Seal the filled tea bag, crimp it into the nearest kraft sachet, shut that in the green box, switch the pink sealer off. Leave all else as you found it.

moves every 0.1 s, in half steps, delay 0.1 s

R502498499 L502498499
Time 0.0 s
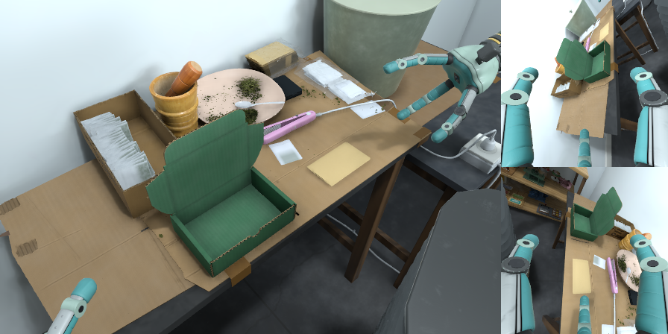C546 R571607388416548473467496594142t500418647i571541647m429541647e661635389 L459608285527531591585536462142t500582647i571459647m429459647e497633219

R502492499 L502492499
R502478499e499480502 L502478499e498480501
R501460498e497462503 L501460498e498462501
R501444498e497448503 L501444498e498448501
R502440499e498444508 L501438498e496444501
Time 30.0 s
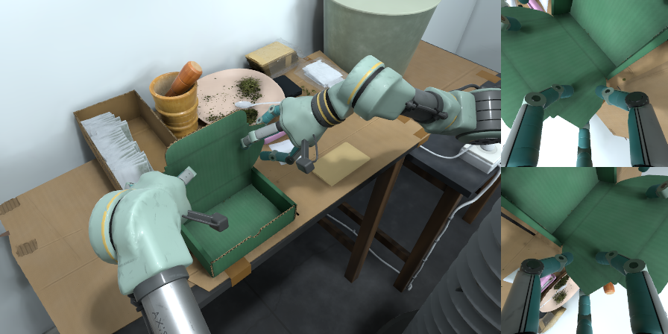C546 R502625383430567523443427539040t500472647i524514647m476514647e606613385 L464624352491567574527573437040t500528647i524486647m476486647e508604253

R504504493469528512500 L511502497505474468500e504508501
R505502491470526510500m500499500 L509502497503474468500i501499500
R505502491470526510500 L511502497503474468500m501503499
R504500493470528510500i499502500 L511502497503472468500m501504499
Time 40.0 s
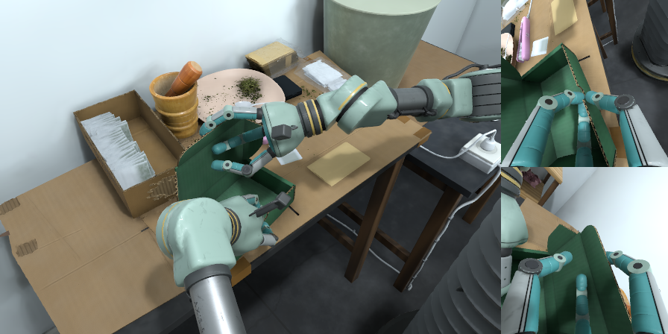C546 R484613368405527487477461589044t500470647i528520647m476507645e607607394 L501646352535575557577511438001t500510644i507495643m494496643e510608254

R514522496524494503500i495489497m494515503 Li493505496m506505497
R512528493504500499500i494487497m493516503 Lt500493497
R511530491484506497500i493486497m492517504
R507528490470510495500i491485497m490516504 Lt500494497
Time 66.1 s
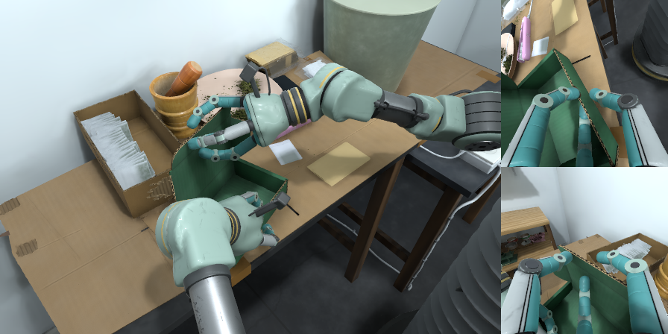C546 R477608368405527484501552585044t500470647i526515647m474515646e601611380 L501646352535574557577512438019t500517647i515491647m484492647e510608254

hold
hold
hold
hold
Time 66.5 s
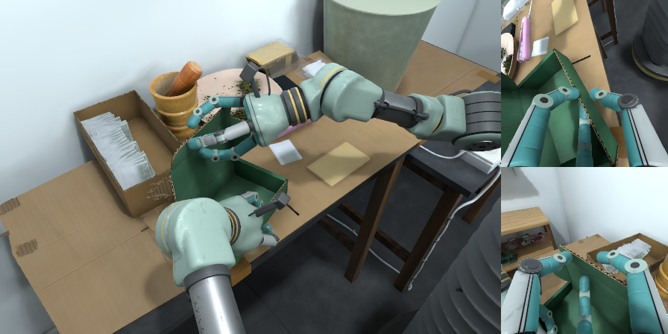C546 R477608368405527484501552585044t500470647i526515647m474515646e601611380 L501646352535574557577512438019t500517647i515491647m484492647e510608254

hold
hold
hold
hold
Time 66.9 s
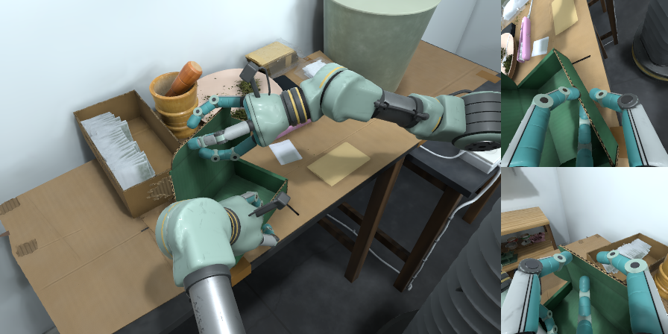C546 R477608368405527484501552585044t500470647i526515647m474515646e601611380 L501646352535574557577512438019t500517647i515491647m484492647e510608254

hold
hold
hold
hold
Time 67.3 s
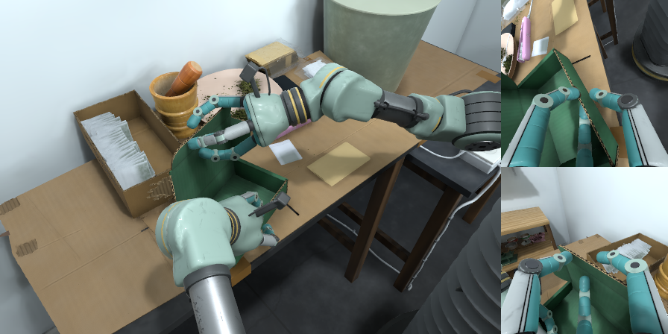C546 R477608368405527484501552585044t500470647i526515647m474515646e601611380 L501646352535574557577512438019t500517647i515491647m484492647e510608254

hold
hold
hold
hold
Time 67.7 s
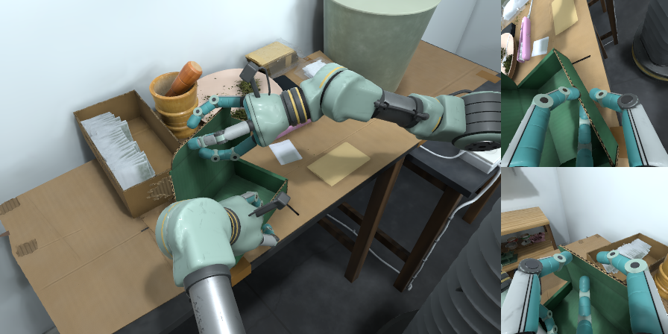C546 R477608368405527484501552585044t500470647i526515647m474515646e601611380 L501646352535574557577512438019t500517647i515491647m484492647e510608254

hold
hold
hold
hold
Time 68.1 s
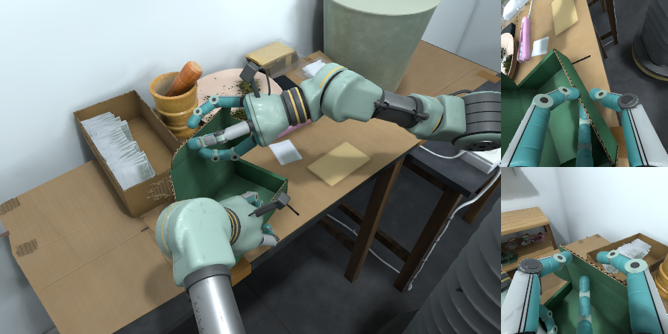C546 R477608368405527484501552585044t500470647i526515647m474515646e601611380 L501646352535574557577512438019t500517647i515491647m484492647e510608254

hold
hold
hold
hold
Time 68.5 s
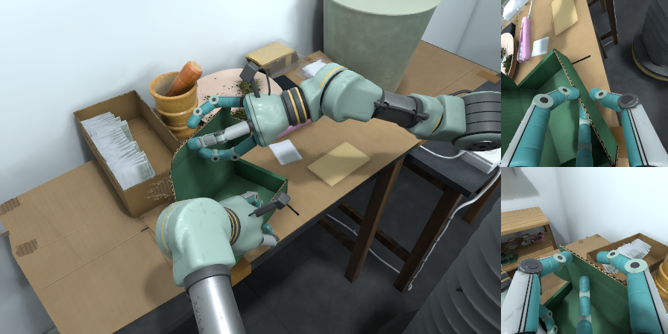C546 R477608368405527484501552585044t500470647i526515647m474515646e601611380 L501646352535574557577512438019t500517647i515491647m484492647e510608254

hold
hold
hold
hold
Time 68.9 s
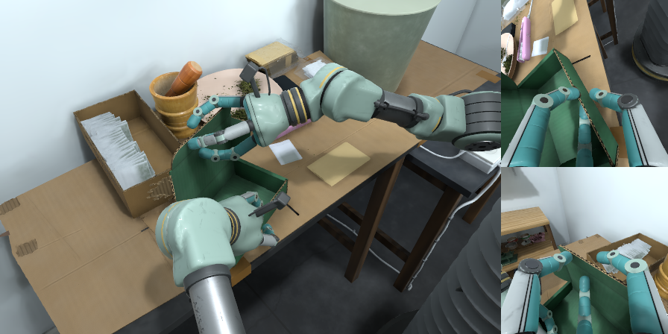C546 R477608368405527484501552585044t500470647i526515647m474515646e601611380 L501646352535574557577512438019t500517647i515491647m484492647e510608254

hold
hold
hold
hold
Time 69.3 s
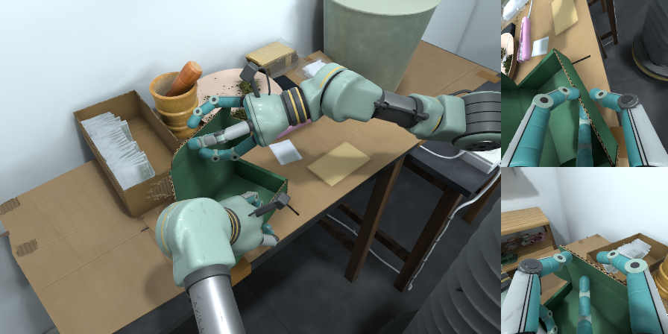C546 R477608368405527484501552585044t500470647i526515647m474515646e601611380 L501646352535574557577512438019t500517647i515491647m484492647e510608254

hold
hold
hold
hold
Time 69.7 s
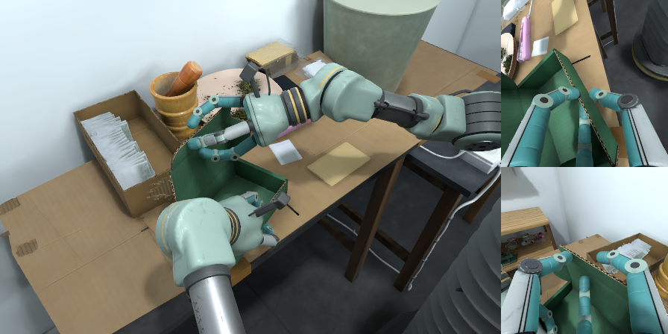C546 R477608368405527484501552585044t500470647i526515647m474515646e601611380 L501646352535574557577512438019t500517647i515491647m484492647e510608254

hold
hold
hold
hold
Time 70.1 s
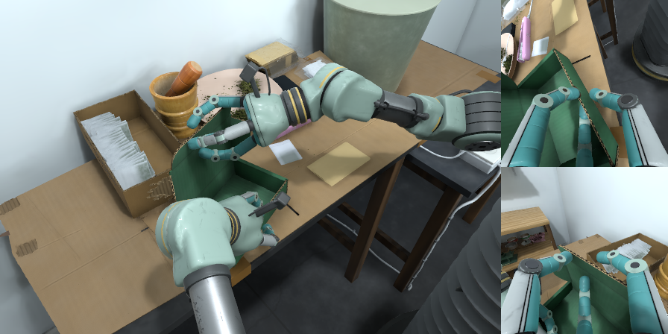C546 R477608368405527484501552585044t500470647i526515647m474515646e601611380 L501646352535574557577512438019t500517647i515491647m484492647e510608254

hold
hold
hold
hold
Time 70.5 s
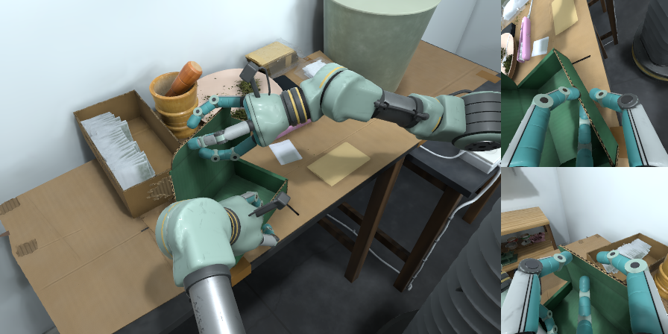C546 R477608368405527484501552585044t500470647i526515647m474515646e601611380 L501646352535574557577512438019t500517647i515491647m484492647e510608254

hold
hold
hold
hold
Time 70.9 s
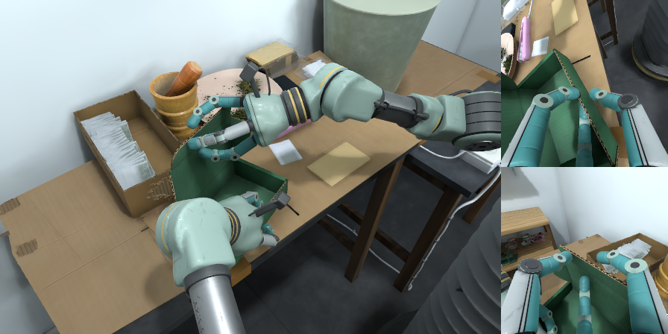C546 R477608368405527484501552585044t500470647i526515647m474515646e601611380 L501646352535574557577512438019t500517647i515491647m484492647e510608254

hold
hold
hold
hold
